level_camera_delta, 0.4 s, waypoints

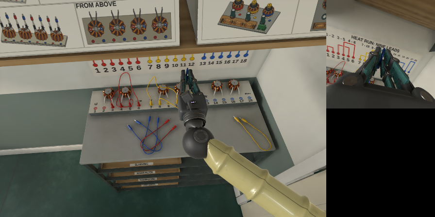R 65 495 440, -7 1 100, 100 -1 7, 10. Base. Camera 965, -2 84 54, 100 3 0

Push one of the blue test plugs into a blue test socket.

R500500500500500500496 B500500500
